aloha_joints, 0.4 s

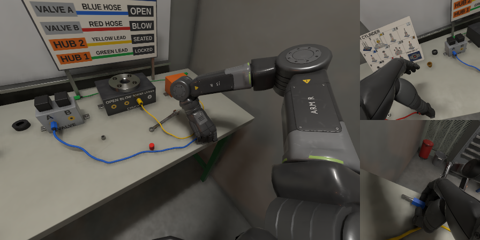R joints 127 50 -135 102 -64 102 47, 379 -370 -4, 0 -31 -95, -100 2 -1, 7, tips 18 31 106, 18 61 108, 6 44 74, -10 40 66, -22 39 60. L joints 127 81 -74 123 -84 88 -119, 413 302 240, 5 -31 -95, -99 -17 0, 96, tips 15 12 123, 21 -106 124, 4 -106 125, -13 -107 122, -28 -104 102. Torso joints 169. Base. Head -33 36. Camera 157 -47 432, 56 -44 -70, -54 -84 10
[2.211, 1.407, -1.292, 2.143, -1.474, 1.531, -2.085, 1.00, 0.015, 0.012, 0.123, 0.021, -0.106, 0.124, 0.004, -0.106, 0.125, -0.013, -0.107, 0.122, -0.028, -0.104, 0.102, 2.222, 0.877, -2.355, 1.773, -1.112, 1.785, 0.820, 0.07, 0.018, 0.031, 0.106, 0.018, 0.061, 0.108, 0.006, 0.044, 0.074, -0.010, 0.040, 0.066, -0.022, 0.039, 0.060, 0.169, 0.000, 0.000, 0.000, -0.577, 0.627]

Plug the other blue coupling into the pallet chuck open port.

[2.212, 1.405, -1.291, 2.142, -1.473, 1.533, -2.085, 1.00, 0.015, 0.012, 0.123, 0.021, -0.106, 0.124, 0.004, -0.106, 0.125, -0.013, -0.107, 0.122, -0.028, -0.104, 0.102, 2.217, 0.877, -2.358, 1.773, -1.114, 1.782, 0.819, 0.00, 0.019, 0.046, 0.099, 0.021, 0.046, 0.099, 0.006, 0.044, 0.069, -0.010, 0.040, 0.061, -0.020, 0.040, 0.055, 0.169, 0.000, 0.000, 0.000, -0.574, 0.627]
